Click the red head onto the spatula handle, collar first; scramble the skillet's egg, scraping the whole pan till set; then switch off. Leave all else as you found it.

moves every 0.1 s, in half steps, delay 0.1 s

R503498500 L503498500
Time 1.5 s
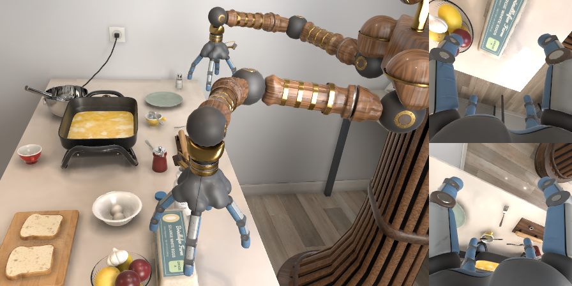C529 R509658682500600500483500401196t500390679i609500679m500609679r391500679e606599721 L504659425500600500517500599195t500610679i610500679m500390679r390500679e534603523

R503496500 L503496500
R503488500e492492494 L503488500e498492499
R501476498e491480495 L503478500e498480499
R504464498e491470495 L503466500e498470499
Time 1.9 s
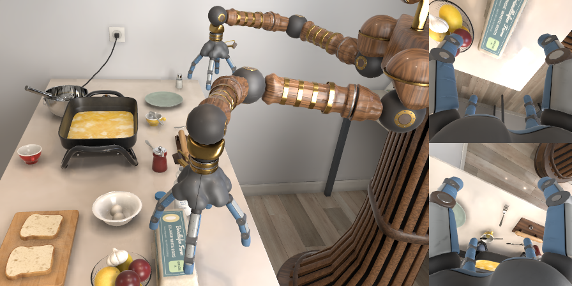C529 R509656682500600500483500401196t500390679i609500679m500609679r391500679e606599721 L504657425500600500517500599195t500610679i610500679m500390679r390500679e534602523

R504456498e492460497 L504458498e498462499
R503450500e492454494 L501452498e498456499
R501442498e492452494 L501444498e500452497
R501446498e492456494 L503446500e500454497
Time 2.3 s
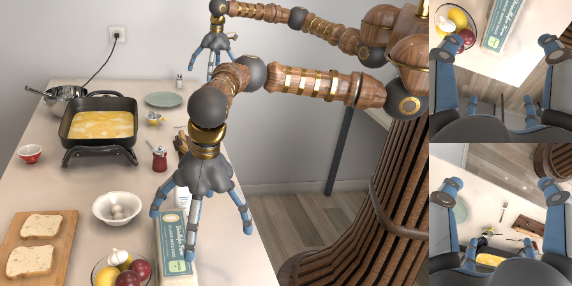C529 R510646682500600500483500401196t500390679i609500679m500609679r391500679e606589721 L504647425500600500517500599195t500610679i610500679m500390679r390500679e534593523

R503456500e492464494 L503456500e498462499
R503460500e491466495 L503460500e498466499
R501458498e491462495 L501458498e498464499
R502456497e492458494 L502458497e498460499
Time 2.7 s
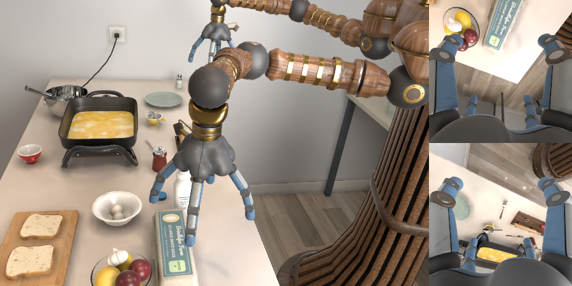C529 R509636682500600500483500401196t500390679i609500679m500609679r391500679e606580721 L504637425500600500517500599195t500610679i610500679m500390679r390500679e534583523

R504456498e492460494 L504458498e498460499
R503458500e492464494 L503460500e498464499
R503462500e491468495 L503464500e500468500
R503460500e491464495 L503460500e500464500
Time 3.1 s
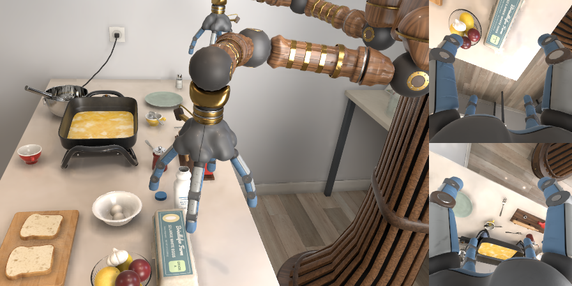C529 R510627682500600500483500401196t500390679i609500679m500609679r391500679e606570721 L504628425500600500517500599195t500610679i610500679m500390679r390500679e534574523

R501456498e492458494 L503454500e498458499
R503458500e492460494 L503458500e498462499
R504460498e491466495 L504462498e500466497
R504458498e491464495 L502460497e500464497
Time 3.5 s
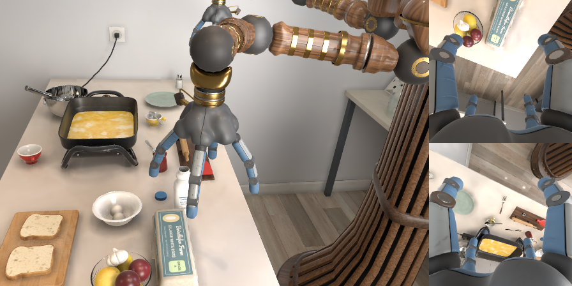C529 R510618682500600500483500401196t500390679i609500679m500609679r391500679e606561721 L504619425500600500517500599195t500610679i610500679m500390679r390500679e534565523

R501456498e491460495 L501458498e498460499
R501462498e491460495 L503462500e500462500
R504470498e491468495 L503470500e500468500
R504480498e491482495 L503482500e502480501
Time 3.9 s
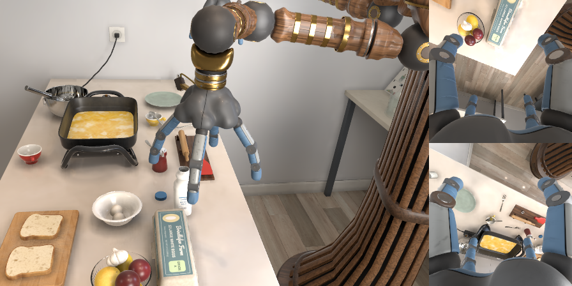C529 R509609682500600500483500401196t500390679i609500679m500609679r391500679e606552721 L504610425500600500517500599195t500610679i610500679m500390679r390500679e534555523

L503492500e500494500
hold
hold
R503496500
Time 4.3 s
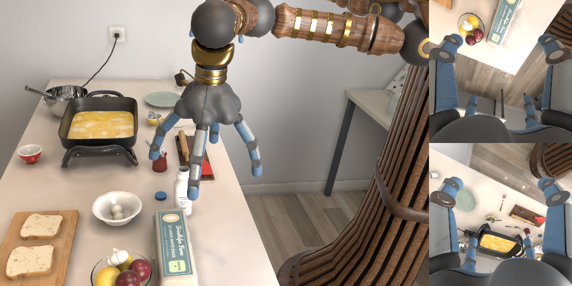C529 R509608682500600500483500401196t500390679i609500679m500609679r391500679e606550721 L504609425500600500517500599195t500610679i610500679m500390679r390500679e534553523

hold
hold
B503499503
B509498509
B516497516
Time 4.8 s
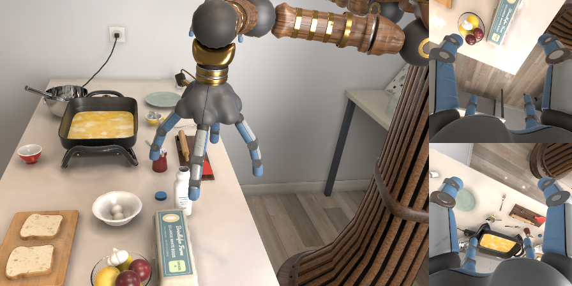C529 R508607681500600500484500401196t500390679i609500679m500609679r391500679e605550721 L505609424500600500516500599195t500610679i610500679m500390679r390500679e534553523

B522496521
B528495526
B532494530
B535494534
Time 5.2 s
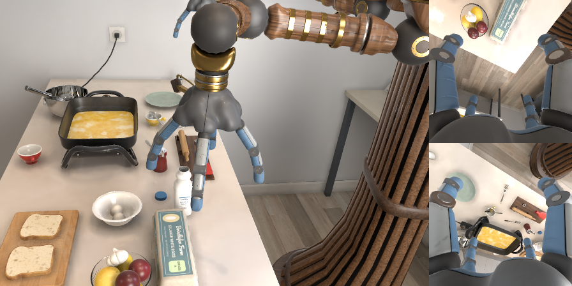C529 R489608673500600500491500400196t500390679i609500679m500609679r391500679e586550720 L504609416500600500509500600195t500610679i610500679m500390679r390500679e528553517

B537493536
B538493538
B538493538
B538494536
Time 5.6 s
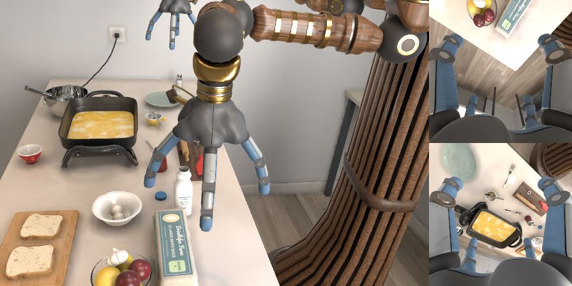C529 R463608657500600500502500400196t500390679i609500679m500609679r391500679e554550715 L506609403500600500498500600195t500610679i610500679m500390679r390500679e518553507

B536494534
B532494531
B527495527
B522496522
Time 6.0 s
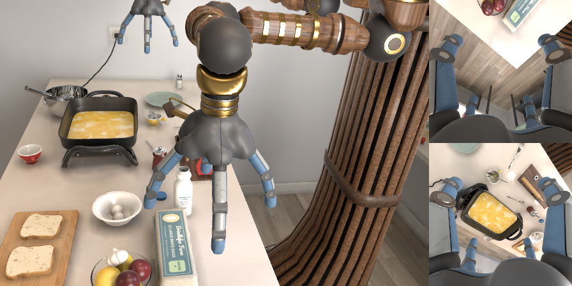C529 R439608639501600500512500401196t500390679i609500679m500609679r391500679e524549706 L508609391500600500488500599195t500610679i610500679m500390679r390500679e510552495

B517497517
B510498511
hold
hold
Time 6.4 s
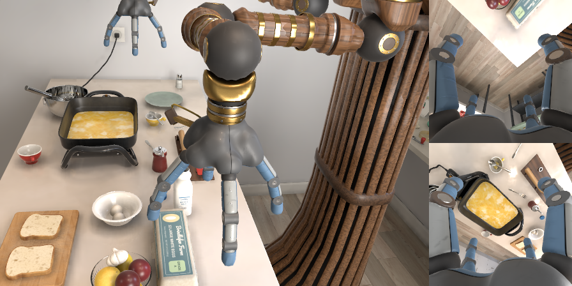C529 R430608631500600500517500401196t500390679i609500679m500609679r391500679e509549701 L510609386500600500483500599195t500610679i610500679m500390679r390500679e506552489

hold
hold
hold
hold
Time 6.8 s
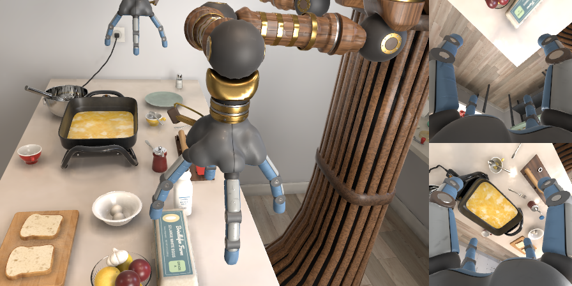C529 R431607631500600500517500401196t500390679i609500679m500609679r391500679e509549700 L511609387500600500483500599195t500610679i610500679m500390679r390500679e506552489

hold
hold
hold
R515498494500496500500t500503500i498500500m500498500r502500500 L504498501t500497500i497500500m500503500r503500500
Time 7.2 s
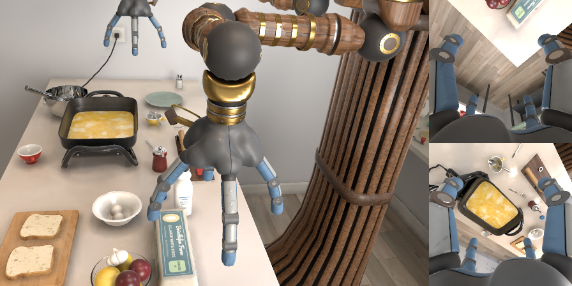C529 R430608631500600500517500401196t500390679i609500679m500609679r391500679e509550700 L510609386500600500483500599195t500610679i610500679m500390679r390500679e506553489

R528498484500490500500t500508500i492500500m500492500r508500500 Lt500492500i492500500m500509500r509500500
R548498467500480500500t500512500i488500500m500488500r512500500 Lt500488500i488500500m500512500r512500500
R568500451500472500500t500510500i489500500m500489500r511500500 Lt500490500i489500500m500511500r511500500
R588506439500464500500t500507500i489500500m500489500r511500500e498508499 Lt500493500i489500500m500511500r511500500
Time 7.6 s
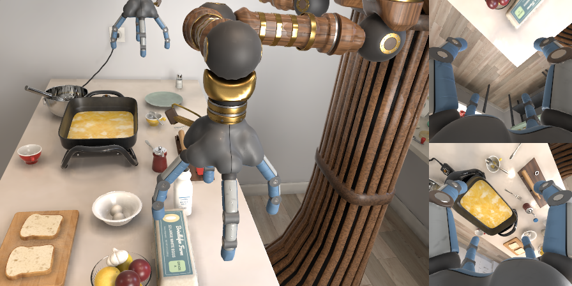C529 R438608626500600500528500404178t500401679i599500679m500599679r401500679e510550701 L510609387500600500483500599178t500599679i599500679m500401679r401500679e506553489

R600516433500460500500t500505500i489500500m500489500r511500500e498508499 Lt500495500i489500500m500511500r511500500
R592538439500462500500t500505500i489500500m500489500r511500500e495524496 Lt500495500i489500500m500511500r511500500
R576562450500468497500t500506500i489500500m500489500r511500500e490540490 Lt500494500i489500500m500511500r511500500e500500500
R556582463500476497500t500508500i489500500m500489500r511500500e490552490 Lt500492500i489500500m500511500r511500500e500500500
